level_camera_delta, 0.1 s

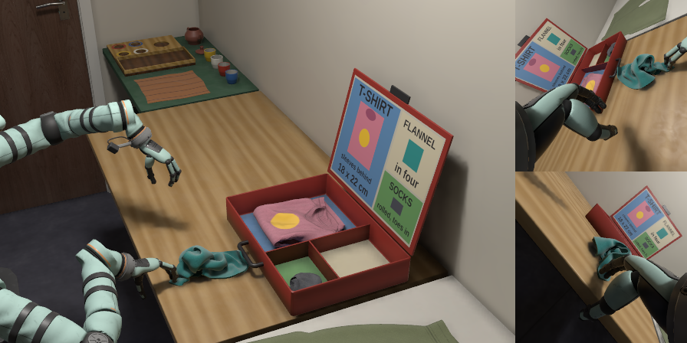R -269 1097 1302, 24 97 10, 83 -26 50, 70, tips 12 -2 105, 18 80 105, 3 81 105. L -271 935 1533, 0 100 0, -98 0 22, 35, tips 13 -16 105, 18 -63 105, 4 -63 105. Base. Camera 1882, -1 51 86, 100 2 0

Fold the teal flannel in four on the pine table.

R498504499501500497499t500500500i500500500m500500500 L500500500t500500500 B500500500
